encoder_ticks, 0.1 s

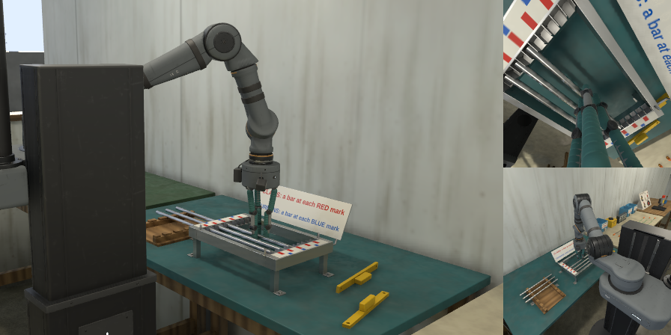R joints 93 26 55 106 -8 22 -122, -127 -474 82, -1 1 -100, 0 -100 -1, 19. Torso joints 871. Base. Camera -1214 573 580, 72 -67 -20, -68 -73 2
3105,2344,2669,3257,1958,2300,658,19,871,0,0,2048

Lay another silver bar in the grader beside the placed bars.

3105,2343,2671,3256,1959,2298,658,29,871,0,0,2048
